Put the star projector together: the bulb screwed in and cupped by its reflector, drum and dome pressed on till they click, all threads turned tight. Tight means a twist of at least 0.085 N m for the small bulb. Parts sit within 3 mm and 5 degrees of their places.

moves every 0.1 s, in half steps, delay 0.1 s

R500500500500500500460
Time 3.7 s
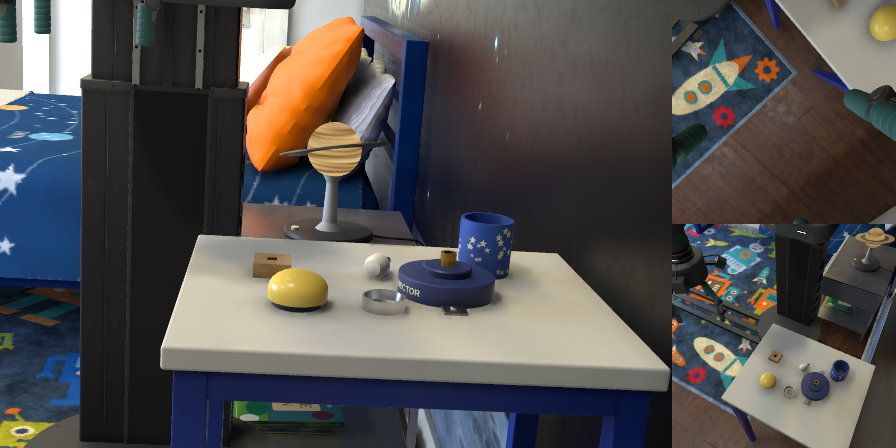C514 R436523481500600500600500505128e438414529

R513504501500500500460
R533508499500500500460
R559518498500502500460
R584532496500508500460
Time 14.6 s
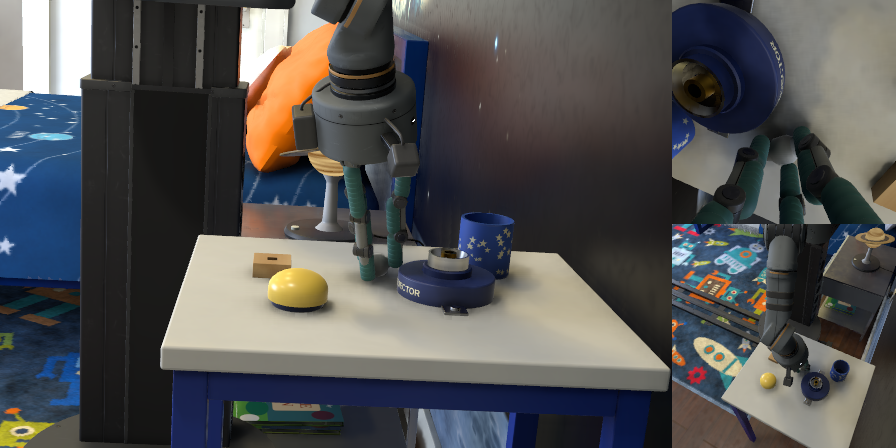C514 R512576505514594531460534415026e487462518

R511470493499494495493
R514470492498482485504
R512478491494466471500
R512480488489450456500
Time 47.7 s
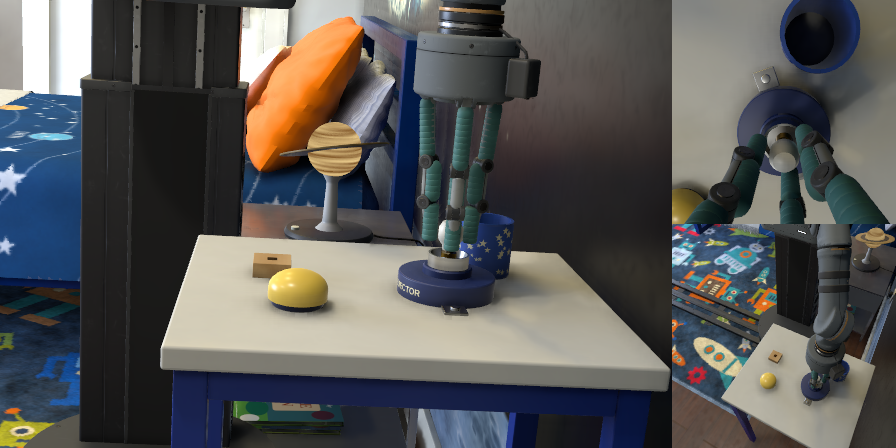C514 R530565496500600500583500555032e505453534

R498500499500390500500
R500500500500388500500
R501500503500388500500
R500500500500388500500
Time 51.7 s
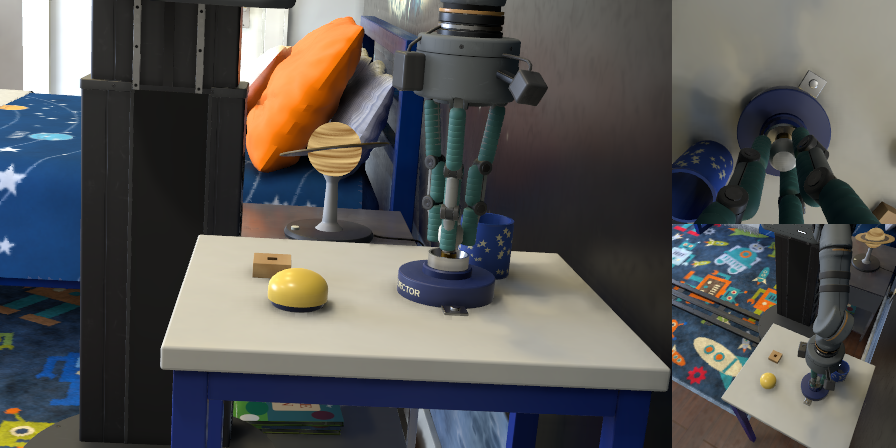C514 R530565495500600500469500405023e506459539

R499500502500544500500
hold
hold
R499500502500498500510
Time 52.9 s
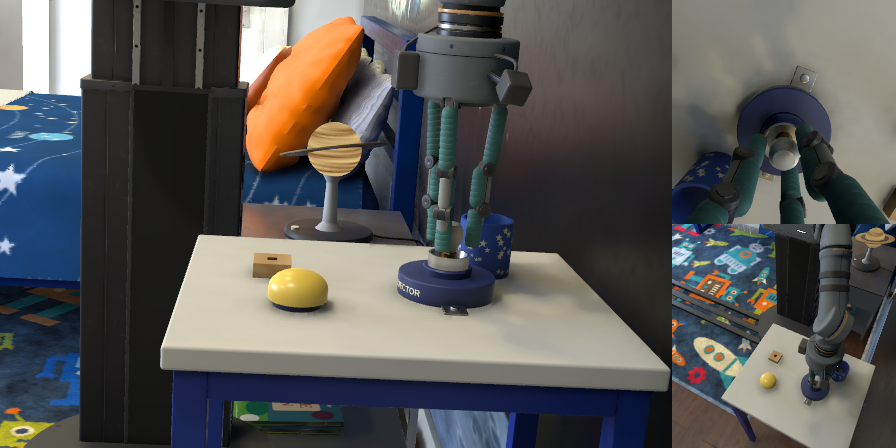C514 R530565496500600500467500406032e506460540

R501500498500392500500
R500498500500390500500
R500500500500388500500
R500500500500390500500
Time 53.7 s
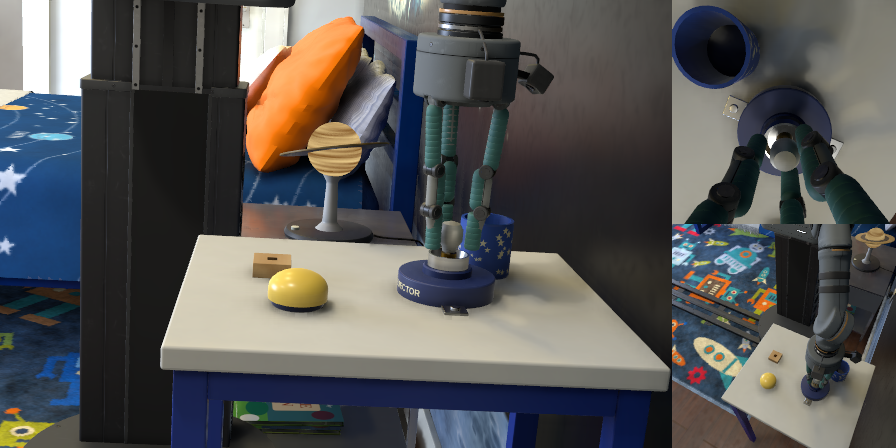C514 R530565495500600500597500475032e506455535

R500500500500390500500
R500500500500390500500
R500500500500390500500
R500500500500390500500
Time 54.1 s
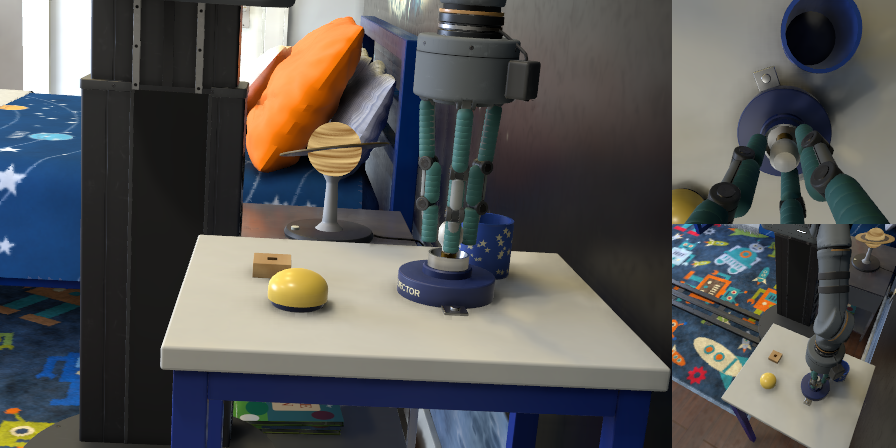C514 R530565496500600500584500555032e505453534

R500500500502388501500
R500500500502390501500
R500500500500390500500
R500498500500390500500
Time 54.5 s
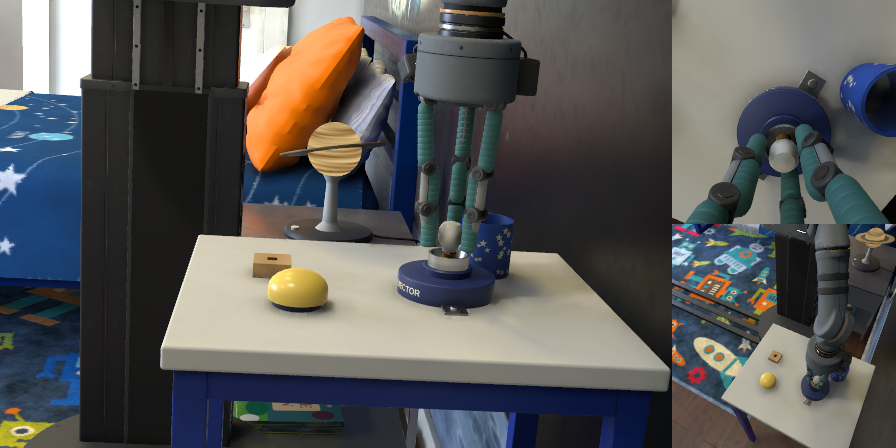C514 R530566495500600500515500599032e505453531

R500500500500388500500
R500500500500390500500
R500500500500390500500
R500500500500390500500
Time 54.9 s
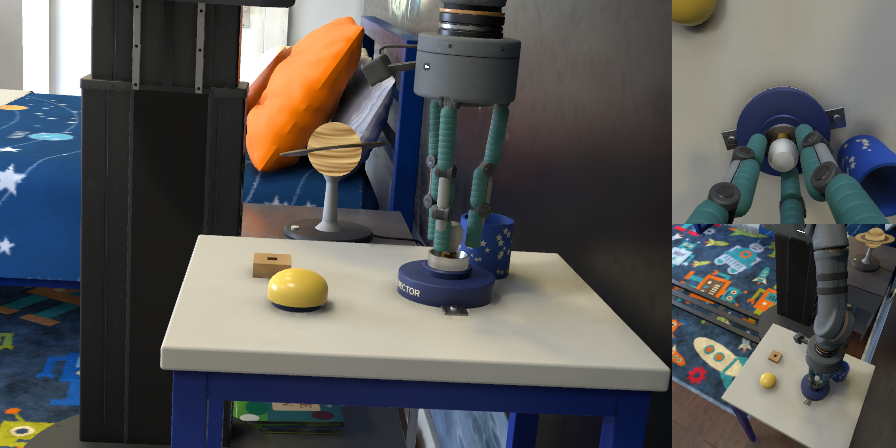C514 R530565496500600500436500577032e503452530

R500500500500406500500
R500500500500428500489
R500500500500458500500
hold
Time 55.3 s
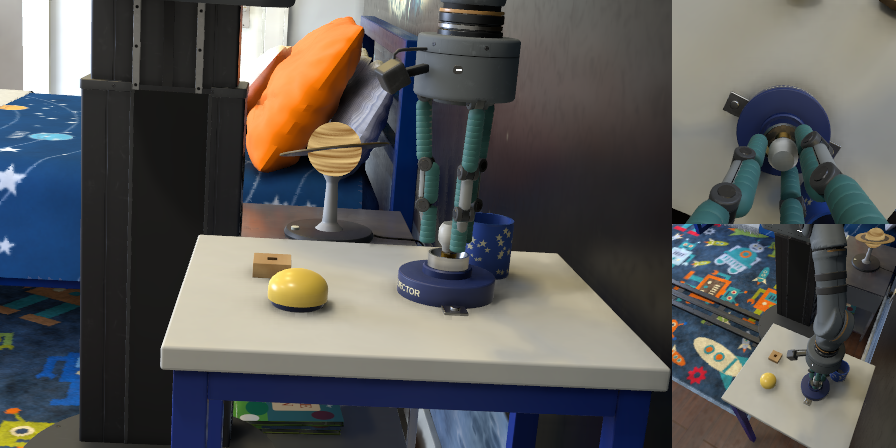C514 R530565496500600500403500524028e502452529

hold
hold
R500500500500500500496
R500500500500502500500
R500500500500520500500e507500504
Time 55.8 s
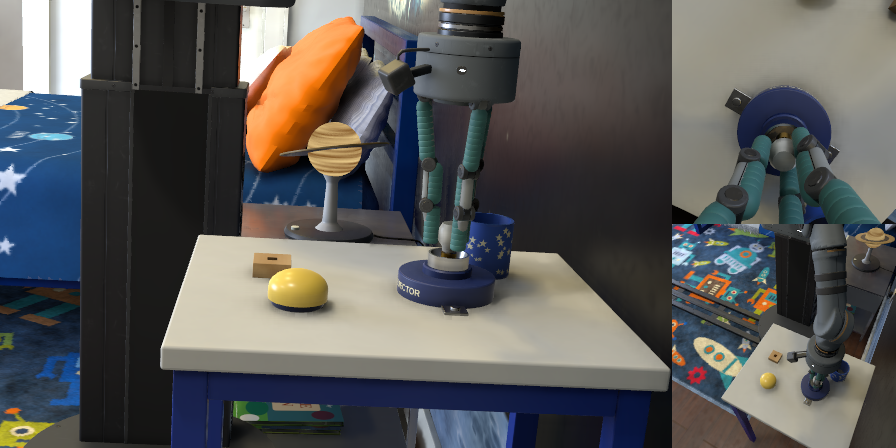C514 R530565495500600500402500521023e502452529

R500500500500546500500
R499500502500574500500
R500500500501596498500
R500500500503606499500
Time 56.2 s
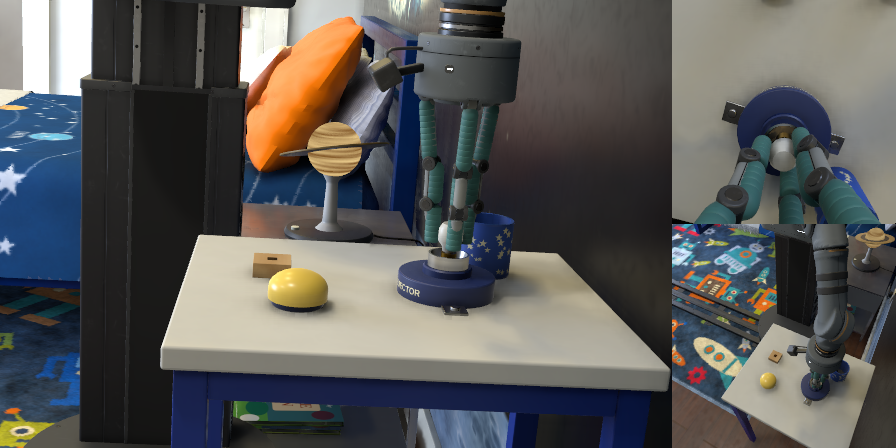C514 R530565495500600499414500552023e503452530

R500500500500608500500
R499500502500610500500
R500500500501610498500
R500500500501608498500
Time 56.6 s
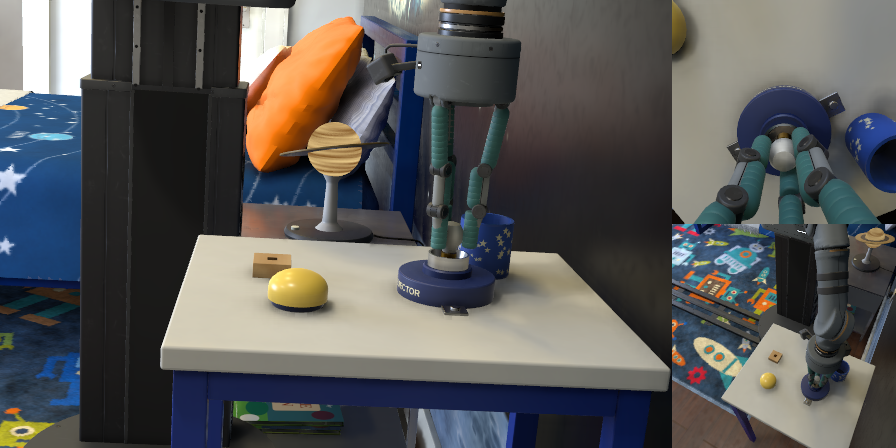C514 R530565495500600500479500598023e504452531

R500500500500610500500
R500500500500610500500e507508511
R500500500501610498500
R499500502501608498500
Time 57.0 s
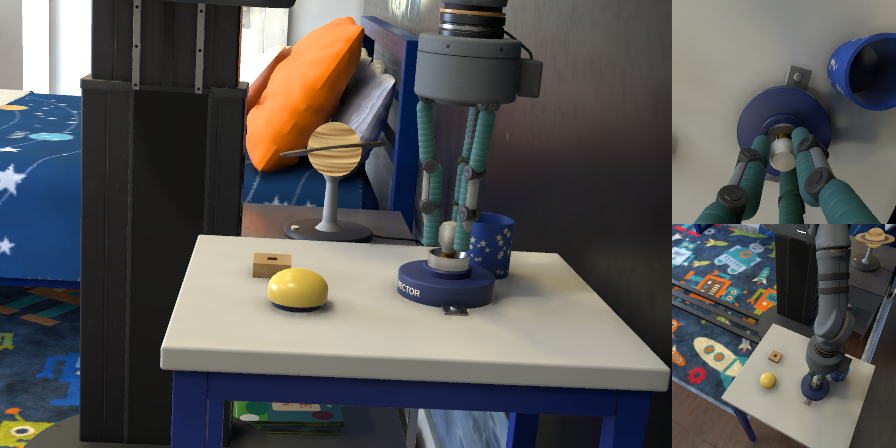C514 R530565495500600500558500581023e505453532

R500500500500608500500
R500500500500610500500
R499500502500610500500
R499500502500610500500
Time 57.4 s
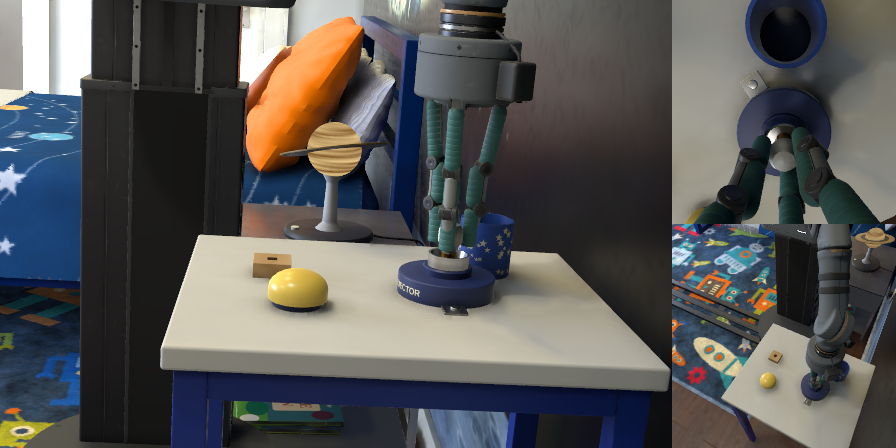C514 R530566495500600500599500513023e506454534

R499500502500610500500
R499500502500610500500e503512511
R499500502500608500500
R499500502500602500500
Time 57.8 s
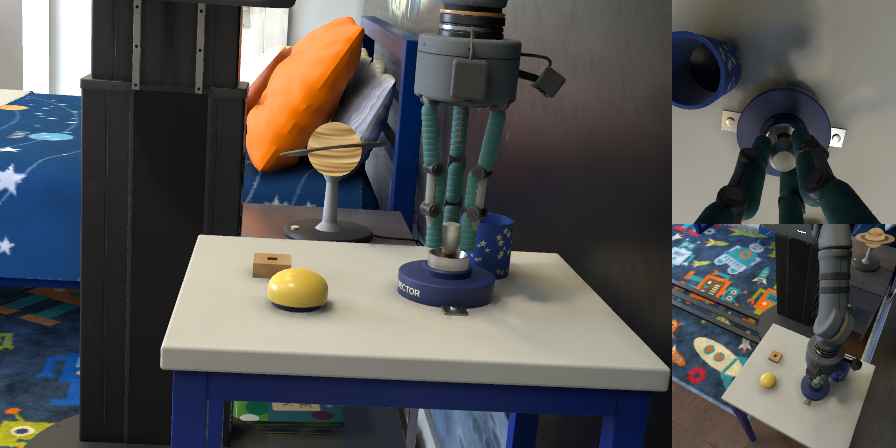C514 R530566495500600500576500435023e506456536

R499500502501592498500
R499500502500578500500
R499500502500566500500
R499500502500552500500
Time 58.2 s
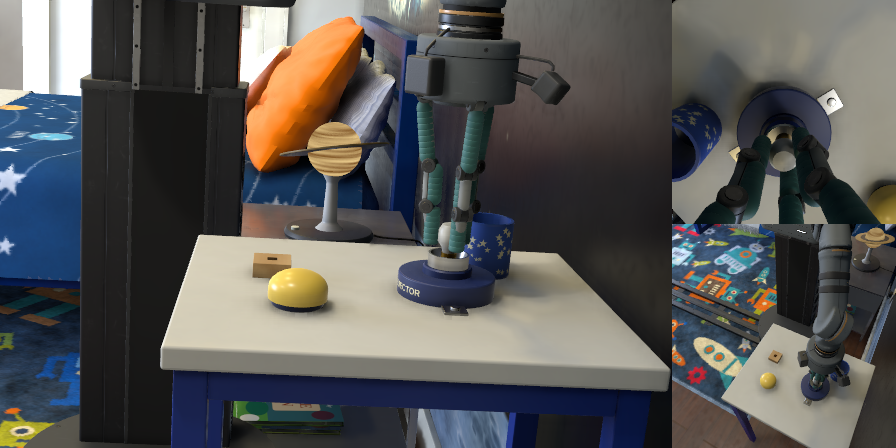C514 R530566495500600500517500401023e506458538

R499500502500538500500
R499500502500522500500
hold
hold
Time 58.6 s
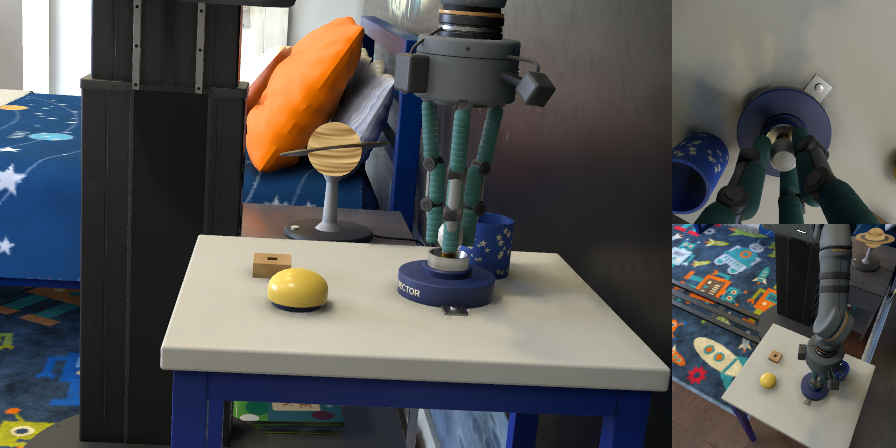C514 R530566495500600500488500401023e506459538

R499500502500500500512
hold
R500500500
hold
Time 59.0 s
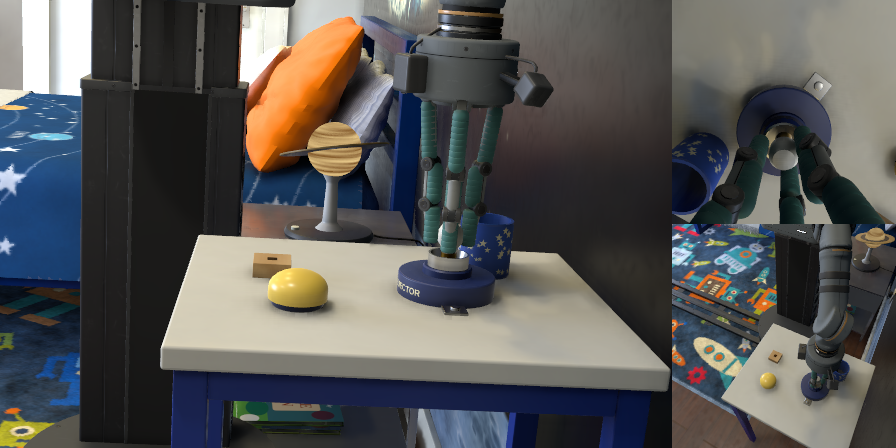C514 R530566496500600500487500401031e506459538

hold
hold
R501476503500498500540
R505454508500496500540e501468514
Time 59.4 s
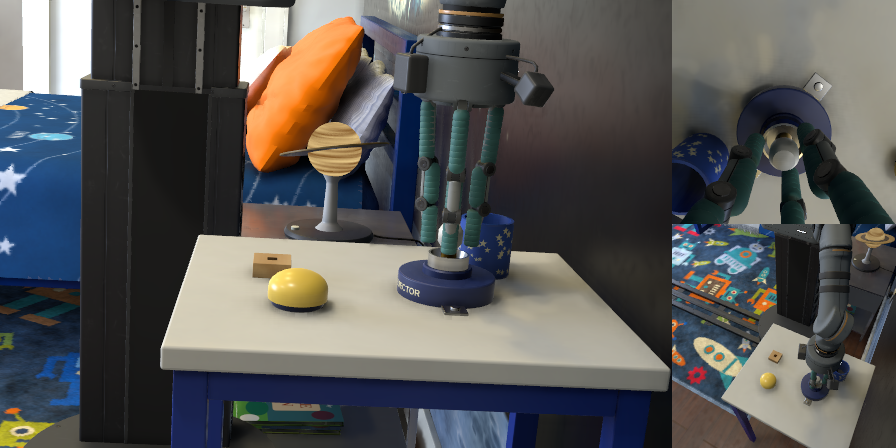C514 R530565496500600500487500401036e506459538

R517450531500488500540e510462529
R532464556502480501537
R544488578502474501500
R549510585500472500500
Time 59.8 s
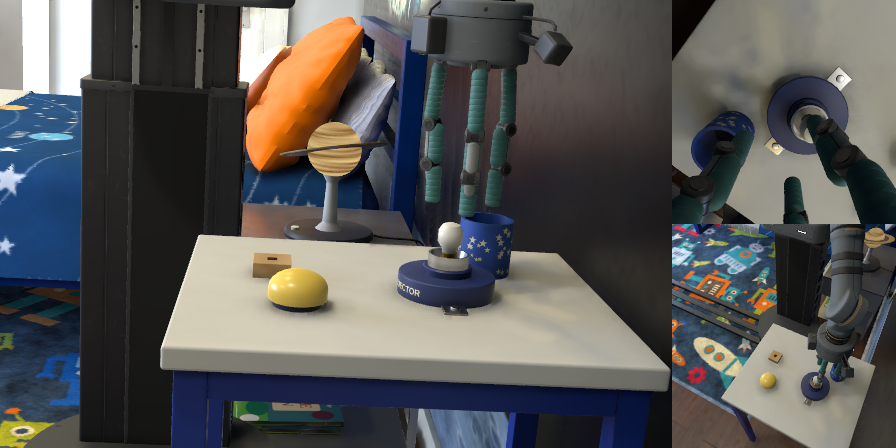C514 R535556504500600500498500400062e508451544

R540518570500476500500
R526514546499484502500
R511510521500492500500
R503504507
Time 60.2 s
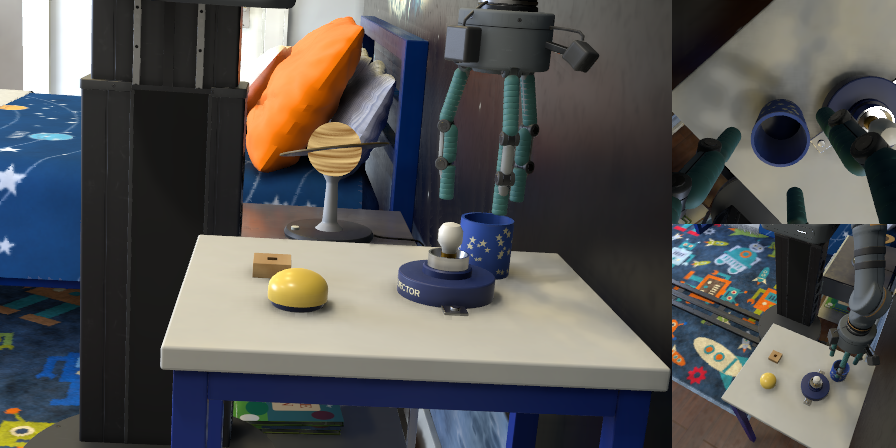C514 R543559517500600499514499401078e514449554

hold
hold
R503520499502500501492
R504538498
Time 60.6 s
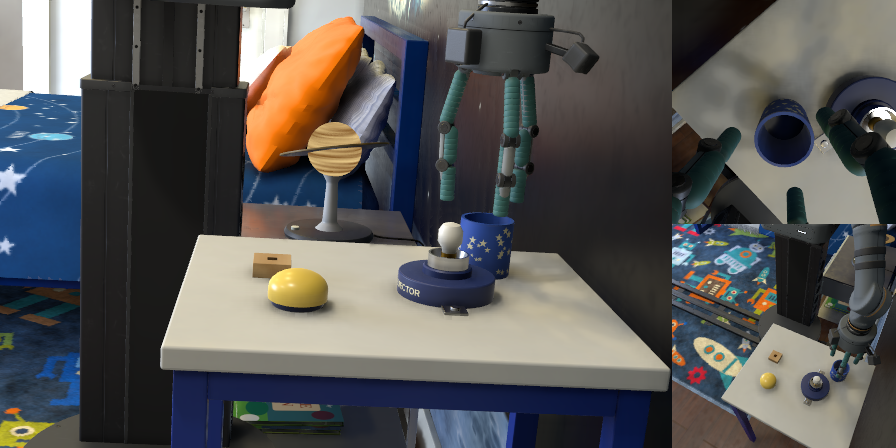C514 R543560517500600500514500401078e515449554

R501542498
R501536498
R500528500
R498520499
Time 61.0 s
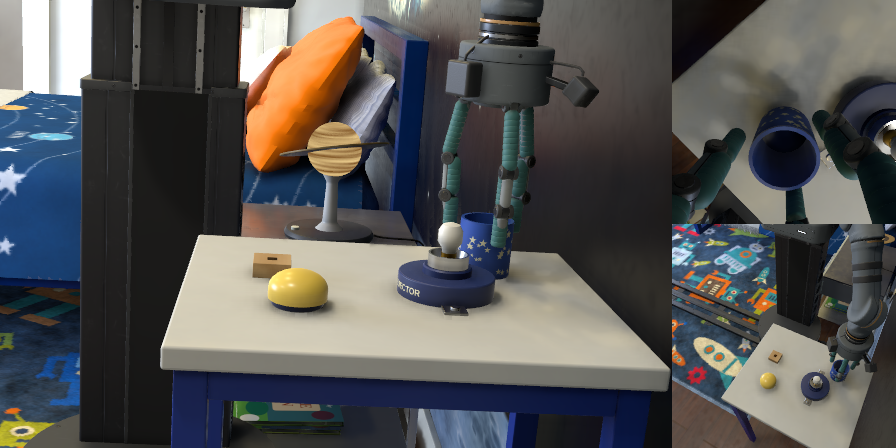C514 R543569517499600501514501401070e516455552

R500510500
hold
hold
R498500499500500500477
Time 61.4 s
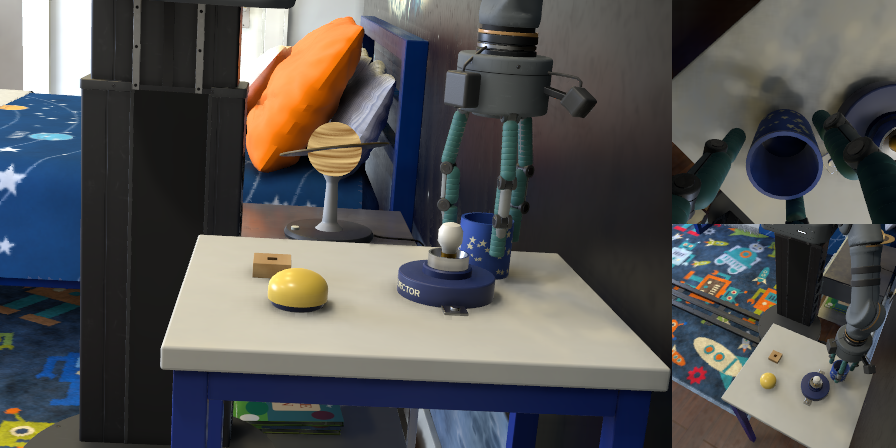C514 R543570517500600500514500401070e516457552

hold
hold
hold
hold
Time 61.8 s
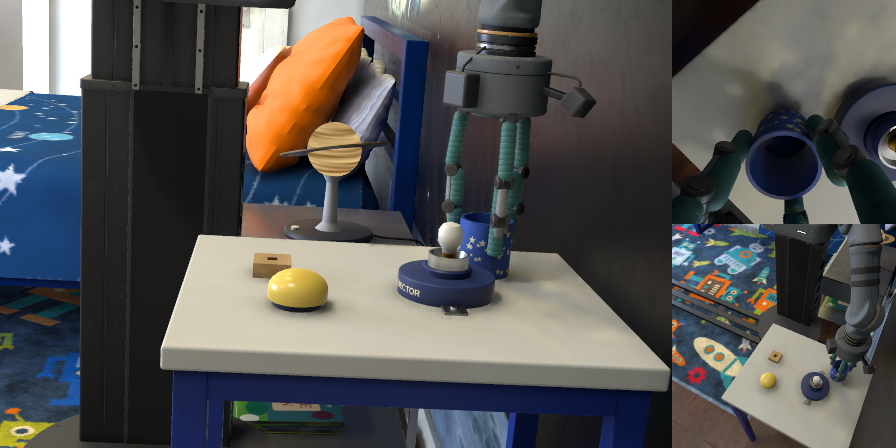C514 R543571517500600501514501401057e516457552

hold
hold
hold
hold
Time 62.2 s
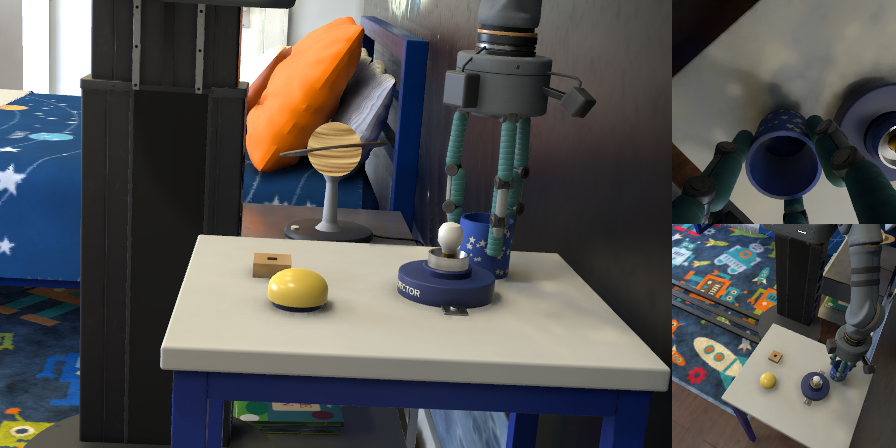C514 R543571517500600501514501401055e516457552

hold
R498474499500502500500
R495444492500506500500
R482422468500514500500
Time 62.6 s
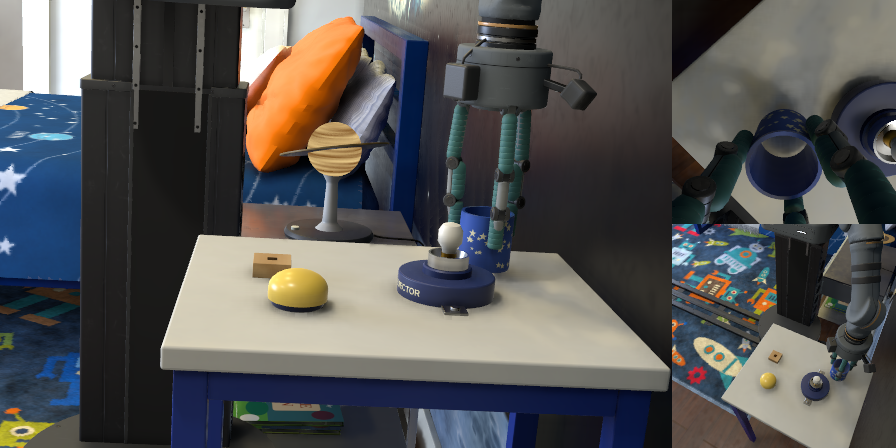C514 R543567517500600500513500401055e516456552

R465416442502524501500
R454430421502528501500
R451450417502526501500
R462476435500520500500
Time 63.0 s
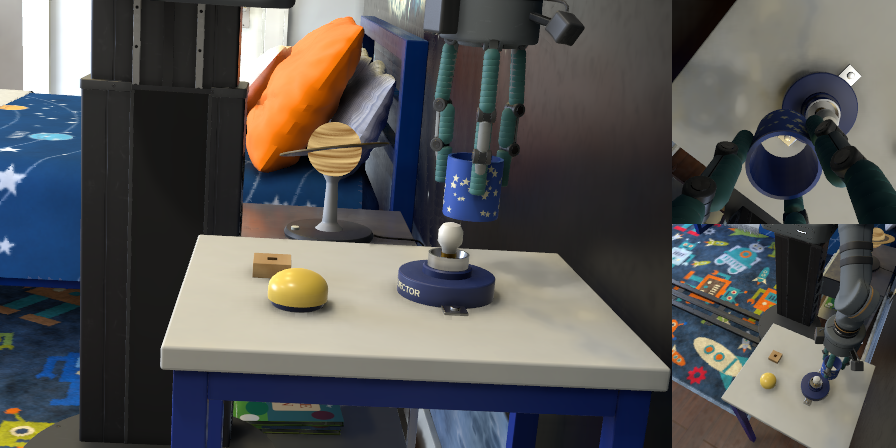C514 R535551503500600500496500400055e509446547

R476494455500514500500
R489502479
hold
hold
